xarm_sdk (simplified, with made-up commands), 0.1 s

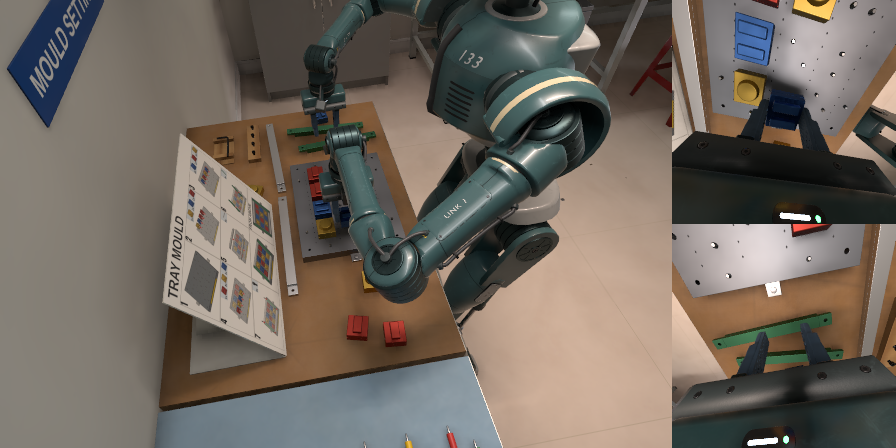R 353 -271 79, 0 0 -100, 100 7 0, 46. L 344 49 76, 0 1 -100, -100 -3 0, 42. Base. Camera 426 718 832, -5 -65 -76, -99 15 -6
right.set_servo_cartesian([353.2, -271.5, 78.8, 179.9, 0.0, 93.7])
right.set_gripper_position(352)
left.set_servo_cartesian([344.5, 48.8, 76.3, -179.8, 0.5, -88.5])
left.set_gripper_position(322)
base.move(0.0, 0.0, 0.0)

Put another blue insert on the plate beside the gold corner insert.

right.set_servo_cartesian([356.4, -330.9, 75.8, 179.9, 0.0, 94.7])
left.set_servo_cartesian([341.3, 42.4, 61.3, -180.0, -0.2, -89.0])
left.set_gripper_position(246)
base.move(-0.1, 0.0, 0.0)
